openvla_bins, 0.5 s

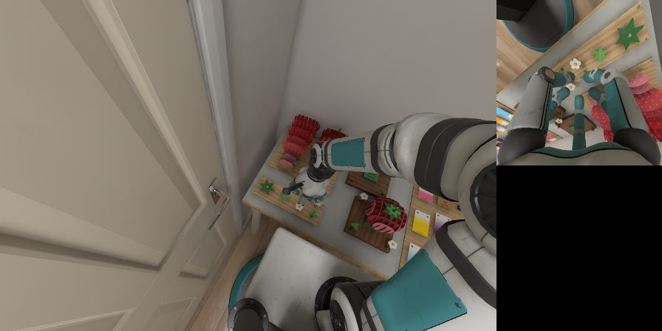R 201 99 749, 0 50 87, 48 -76 44, 34, tips 0 -25 147, 24 -8 147, 14 20 146, -15 20 146, -24 -8 147. Base. Camera 856, 0 -50 -87

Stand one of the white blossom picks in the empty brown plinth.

128 134 139 128 128 128 54 128 128 128 128 128 128 128 128 128 128 128 128 128 128 128 128 128 128
